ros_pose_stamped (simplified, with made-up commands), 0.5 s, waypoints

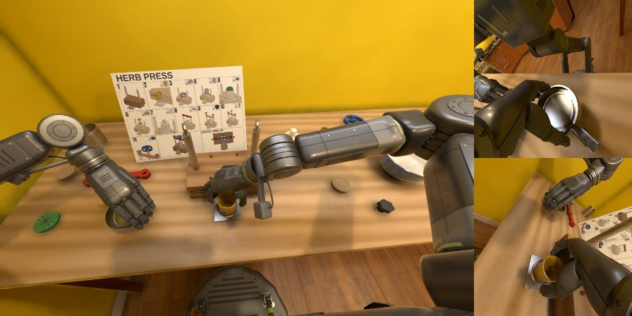R 322 3 54, 0 2 -100, 28 96 2, 69, tips 15 5 124, 24 89 126, 6 88 125, -10 41 66, -22 39 59. L 315 263 63, 0 -1 -100, 70 71 -1, 96, tips 16 11 123, 21 -111 122, 4 -107 125, -12 -101 121, -28 -100 104. Base. Head -5 45. Camera 105 -5 488, 65 -6 -76, -8 -100 1
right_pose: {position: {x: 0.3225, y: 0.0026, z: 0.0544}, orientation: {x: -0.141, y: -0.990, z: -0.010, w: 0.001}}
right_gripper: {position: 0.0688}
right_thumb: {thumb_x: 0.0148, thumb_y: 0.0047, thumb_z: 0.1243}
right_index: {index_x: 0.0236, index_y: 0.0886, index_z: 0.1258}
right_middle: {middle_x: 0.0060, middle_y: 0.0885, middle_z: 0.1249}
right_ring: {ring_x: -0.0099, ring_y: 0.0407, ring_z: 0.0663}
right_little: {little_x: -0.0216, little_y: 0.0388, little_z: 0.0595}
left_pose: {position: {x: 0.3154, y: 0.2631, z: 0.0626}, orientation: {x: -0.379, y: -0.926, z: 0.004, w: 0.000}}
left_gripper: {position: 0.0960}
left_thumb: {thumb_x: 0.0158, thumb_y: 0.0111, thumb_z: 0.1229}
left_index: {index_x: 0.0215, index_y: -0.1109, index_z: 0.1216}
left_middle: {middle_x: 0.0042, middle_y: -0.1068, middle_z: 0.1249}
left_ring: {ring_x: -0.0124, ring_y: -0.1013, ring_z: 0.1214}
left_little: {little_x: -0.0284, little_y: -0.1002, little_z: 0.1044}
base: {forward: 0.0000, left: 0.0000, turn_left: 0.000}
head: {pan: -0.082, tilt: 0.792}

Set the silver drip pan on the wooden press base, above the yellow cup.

right_pose: {position: {x: 0.3239, y: -0.0041, z: 0.0823}, orientation: {x: -0.154, y: -0.988, z: -0.009, w: 0.002}}
right_gripper: {position: 0.0848}
right_thumb: {thumb_x: 0.0148, thumb_y: -0.0033, thumb_z: 0.1243}
right_index: {index_x: 0.0236, index_y: 0.0966, index_z: 0.1248}
right_middle: {middle_x: 0.0060, middle_y: 0.0965, middle_z: 0.1249}
right_ring: {ring_x: -0.0099, ring_y: 0.0407, ring_z: 0.0658}
right_little: {little_x: -0.0210, little_y: 0.0388, little_z: 0.0592}
left_pose: {position: {x: 0.3117, y: 0.2573, z: 0.0927}, orientation: {x: -0.354, y: -0.935, z: 0.001, w: 0.003}}
left_gripper: {position: 0.0901}
left_thumb: {thumb_x: 0.0136, thumb_y: -0.0047, thumb_z: 0.1245}
left_index: {index_x: 0.0204, index_y: -0.0952, index_z: 0.1263}
left_middle: {middle_x: 0.0055, middle_y: -0.0936, middle_z: 0.1260}
left_ring: {ring_x: -0.0124, ring_y: -0.0971, ring_z: 0.1224}
left_little: {little_x: -0.0283, little_y: -0.1007, little_z: 0.1051}
base: {forward: -0.0001, left: -0.0001, turn_left: 0.000}
head: {pan: -0.084, tilt: 0.792}
